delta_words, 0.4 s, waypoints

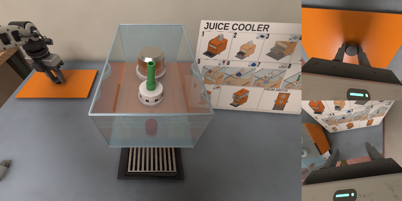R 341 98 253, 0 99 16, 100 0 -1, 80. L -412 418 458, 0 100 0, 98 0 -17, 36. Base. Head 0 51. Camera 445, 0 78 63, 100 0 0

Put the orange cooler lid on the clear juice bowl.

R right 0 L up 13 tipaway 0 close 13 B500500500
